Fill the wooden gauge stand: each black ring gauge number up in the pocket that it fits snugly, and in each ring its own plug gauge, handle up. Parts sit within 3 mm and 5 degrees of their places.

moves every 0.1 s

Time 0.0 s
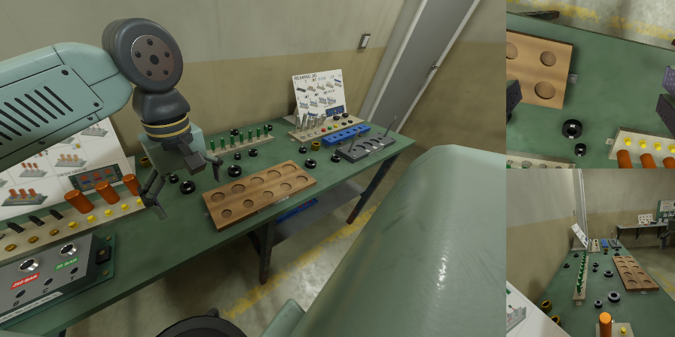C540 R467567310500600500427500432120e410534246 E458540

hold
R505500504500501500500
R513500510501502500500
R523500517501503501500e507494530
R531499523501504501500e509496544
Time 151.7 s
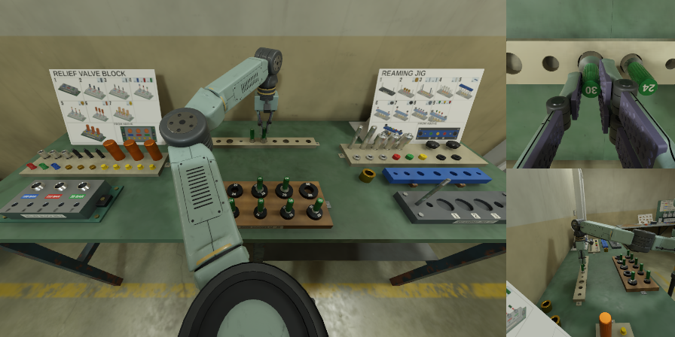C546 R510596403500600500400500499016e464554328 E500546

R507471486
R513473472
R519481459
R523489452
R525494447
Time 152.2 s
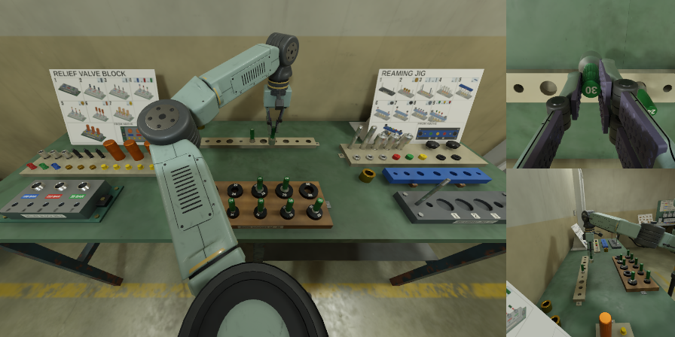C546 R519586386500600501400500499016e459547323 E500546

R525495447
R525495447
R526495447
R526494447e496488492
R525494447
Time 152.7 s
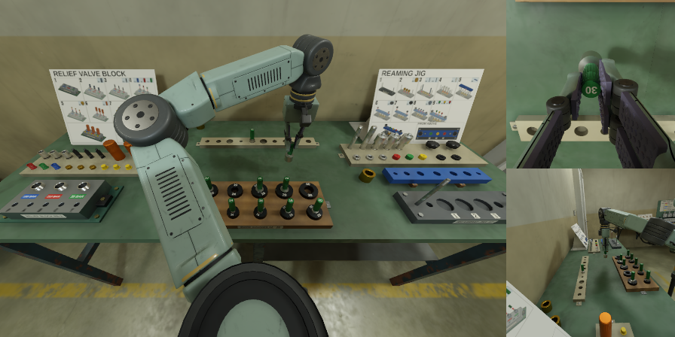C546 R532584359500600501400500499016e454543318 E500546

R525494446
R526496447
R524499452
R520503459
R513510474
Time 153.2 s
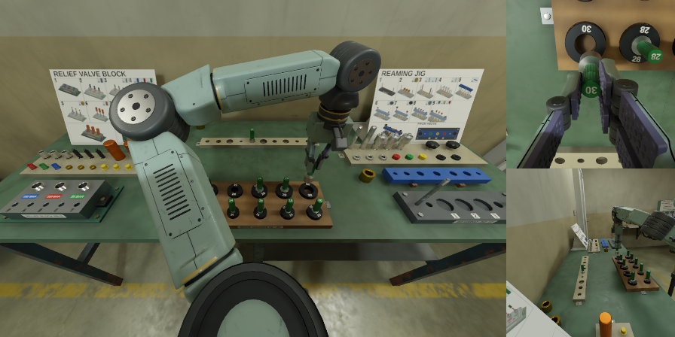C546 R543583336500600501400500499016e456538317 E500546

R507515487
R502511496
hold
hold
hold
R500504500
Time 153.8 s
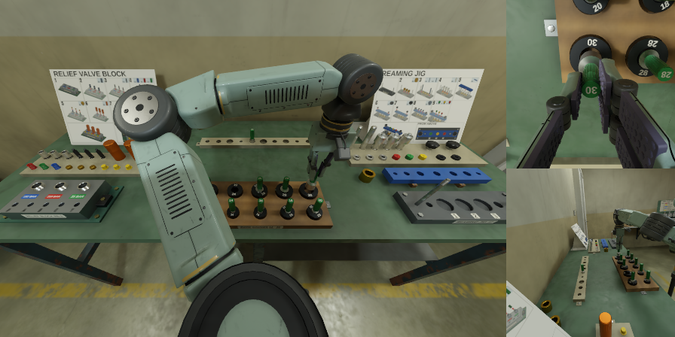C546 R544587334500600500400500499016e456539318 E500546

R500508500
R500510500
R500510500
R500510500e499501500
R500511500
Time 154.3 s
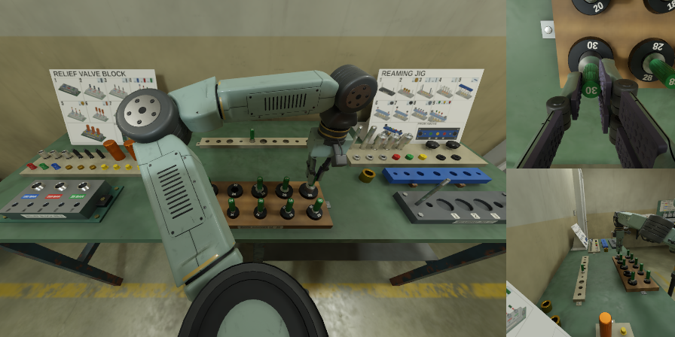C546 R544592334500600500400500499016e456540318 E500546

R500511500
R500510500
R500506500
hold
hold
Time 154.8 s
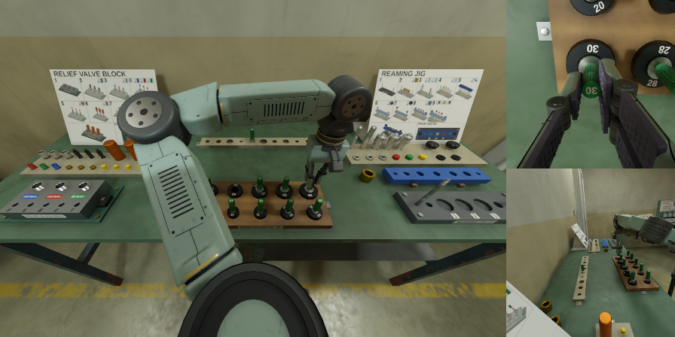C546 R544596334500600500400500499016e456542319 E500546

R500502500500500500514
hold
hold
hold
hold
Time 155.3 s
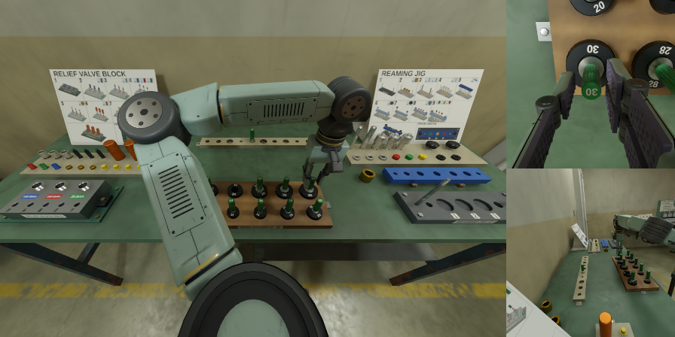C546 R544596334500600500400500499030e455542319 E500546

hold
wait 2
R500489500
R499479501
R495471508
R489472517
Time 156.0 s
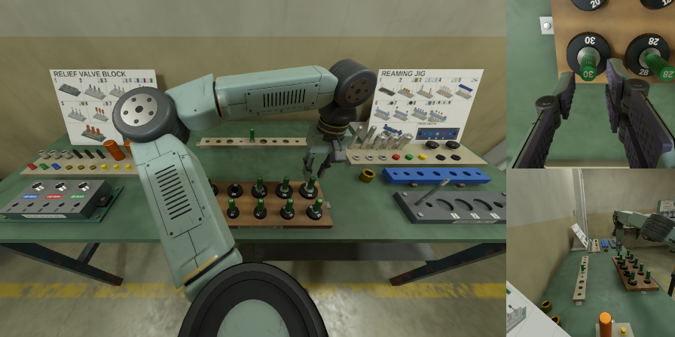C546 R543588336500600500400500499030e456540318 E500546

R481482530
R474496539
R470504545
R470504546
R470504546
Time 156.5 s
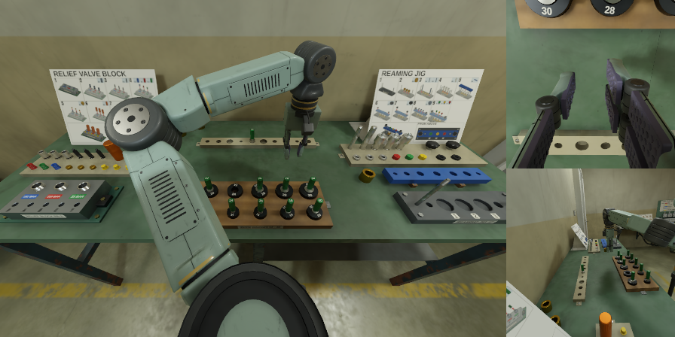C546 R529586357500600500400500499030e451543316 E500546

R470504546e496506500
R469505546
R470504545
R470504546
R470504547
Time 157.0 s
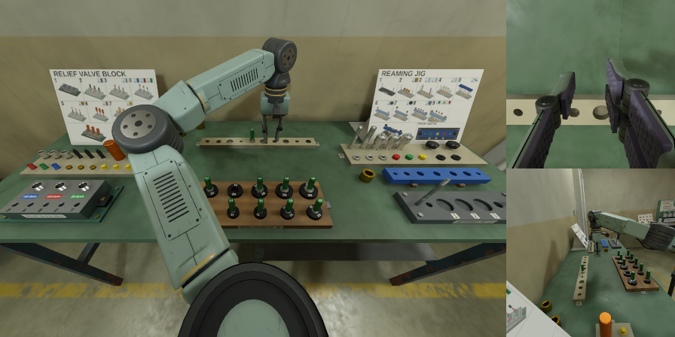C546 R513588380501600499400501499030e450547318 E500546

R470504546
R470505545
R473505541
R478505535
R483503527
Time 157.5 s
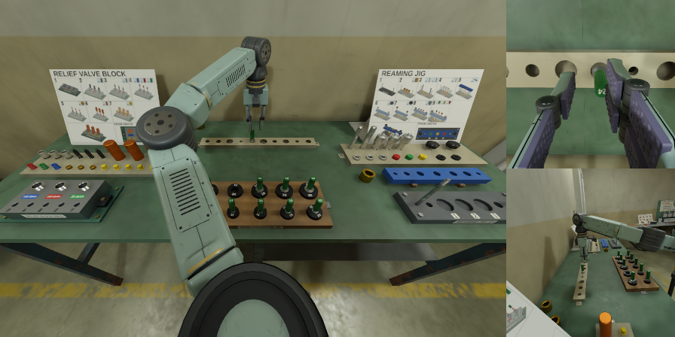C546 R500590400501600499400501499030e456550323 E500546

R488503519
R494501511
hold
hold
hold
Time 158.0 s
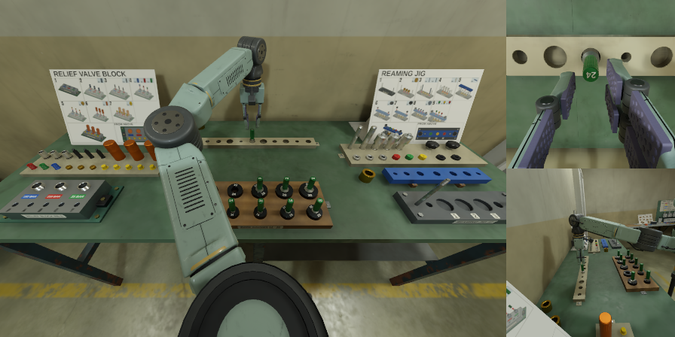C546 R497590403500600500400500499030e459551325 E500546

R501509500
R500518500
R500522500
R500517500500500500479
R500510500
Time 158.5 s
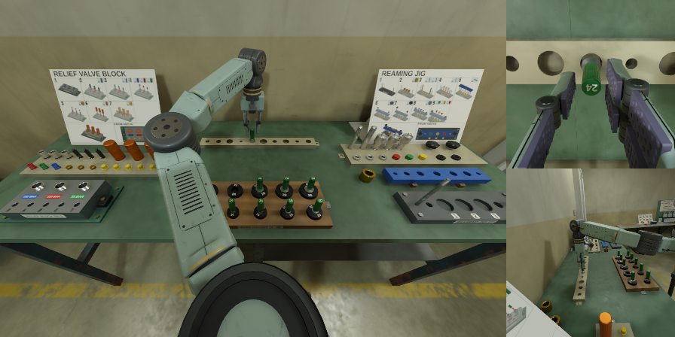C546 R497598403500600500400500499028e457554325 E500546

hold
R500501500
hold
hold
hold
hold
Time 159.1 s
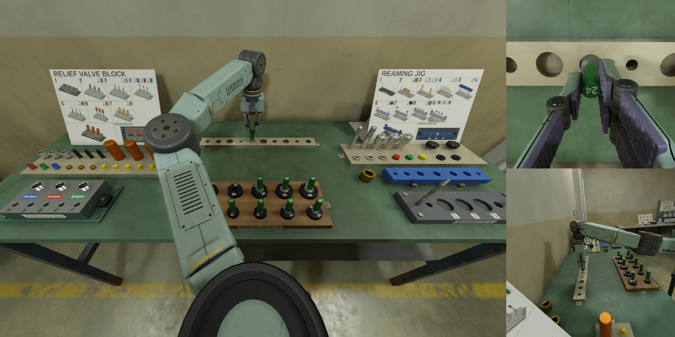C546 R497598403500600500400500499016e457555325 E500546

R500490500
R500479498
R498471488
R495473476
R491480461
